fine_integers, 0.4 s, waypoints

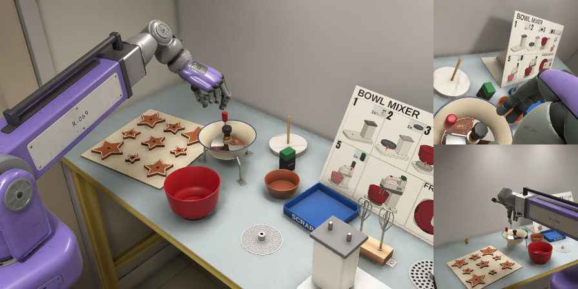R 653 60 1067, 15 1 -99, 48 -87 6, 33, tips 15 24 122, 24 71 123, 6 71 123, -9 32 78, -18 32 70. Base. Camera -107 -759 1683, 57 61 -56, 71 -71 -5
65268,6034,106657,30061,7777,2301,3251,1498,2375,12174,2373,7137,12266,650,7117,12303,-859,3163,7815,-1826,3193,7041,0,0,0

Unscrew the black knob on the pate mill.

66684,4622,104657,31428,-1038,909,3195,1542,2421,12156,2383,7101,12291,642,7111,12328,-877,3060,7652,-1807,3242,7067,21,2,1
